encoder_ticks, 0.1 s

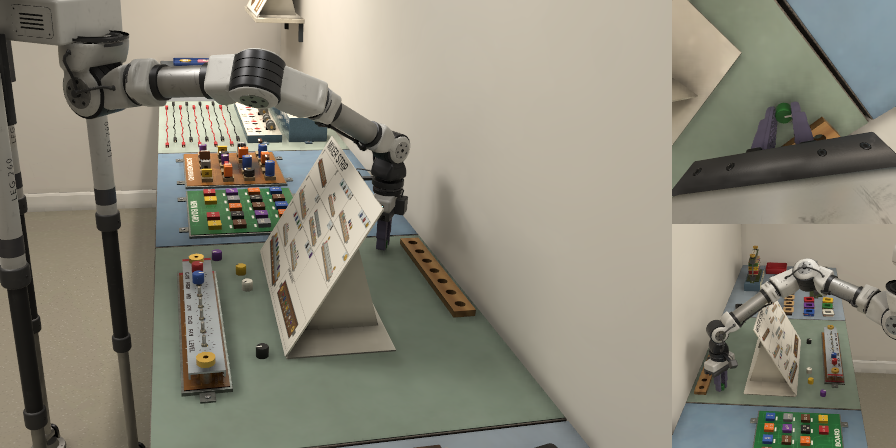R joints 8 103 -125 77 -66 60 -120, 790 233 21, -1 0 -100, 2 100 0, 21. Torso joints 672. Base. Camera 1119 -1194 670, -27 88 -39, 95 31 4
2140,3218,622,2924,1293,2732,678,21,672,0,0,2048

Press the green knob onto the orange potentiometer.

2153,3259,651,2945,1314,2766,679,0,672,0,0,2048
